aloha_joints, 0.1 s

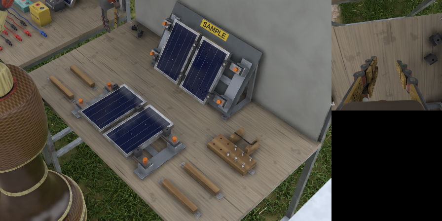R joints -10 39 22 71 1 48 -77, 720 124 127, 0 1 -100, 100 -6 0, 43. Torso joints 319. Base. Camera -306 -1465 1475, 45 52 -73, 75 -66 0
[-0.173, 0.676, 0.380, 1.231, 0.009, 0.845, -1.345, 0.33, 0.319, 0.000, 0.000, 0.000]

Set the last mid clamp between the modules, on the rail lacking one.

[-0.166, 0.789, 0.332, 1.100, 0.039, 0.881, -1.151, 0.33, 0.319, 0.000, 0.000, 0.000]
